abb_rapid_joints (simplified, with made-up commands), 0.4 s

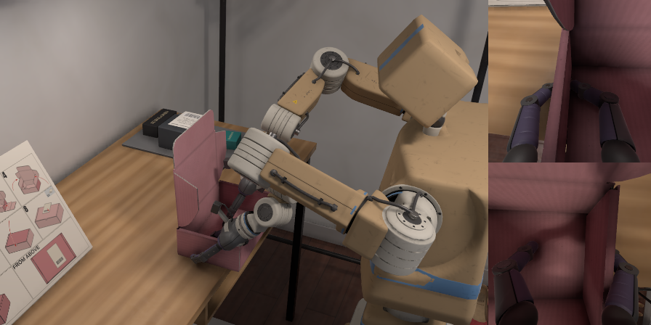R joints 111 -2 -119 88 -62 -5 -91, 483 -82 18, 39 -2 -92, 1 -100 2, 94, tips 0 -59 145, 0 51 146. L joints 108 -8 -130 105 -72 -38 -56, 493 121 16, 74 10 -66, 12 -99 -2, 6, tips 0 8 143, 0 -14 146. Torso joints 400. Base. Camera -17 1110 897, 33 -81 -49, -92 -39 3
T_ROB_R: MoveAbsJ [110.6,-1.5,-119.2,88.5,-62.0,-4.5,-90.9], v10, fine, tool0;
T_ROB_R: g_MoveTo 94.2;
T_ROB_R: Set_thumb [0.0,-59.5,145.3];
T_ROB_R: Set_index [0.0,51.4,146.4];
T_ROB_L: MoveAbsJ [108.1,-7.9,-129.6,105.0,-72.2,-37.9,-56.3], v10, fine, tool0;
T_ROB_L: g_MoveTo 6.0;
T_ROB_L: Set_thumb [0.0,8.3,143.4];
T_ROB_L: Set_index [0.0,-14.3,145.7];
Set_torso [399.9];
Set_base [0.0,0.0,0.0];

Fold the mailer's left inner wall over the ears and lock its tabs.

T_ROB_R: MoveAbsJ [112.1,-2.6,-120.1,88.4,-63.2,-6.4,-91.2], v50, fine, tool0;
T_ROB_R: g_MoveTo 89.5;
T_ROB_R: Set_thumb [0.0,-54.9,146.3];
T_ROB_R: Set_index [0.0,51.2,146.5];
T_ROB_L: MoveAbsJ [108.1,-7.3,-130.5,107.1,-71.8,-41.2,-54.9], v30, fine, tool0;
T_ROB_L: g_MoveTo 0.0;
T_ROB_L: Set_thumb [0.0,7.3,142.8];
T_ROB_L: Set_index [0.0,-1.8,141.2];
Set_base [0.0,0.1,0.0];
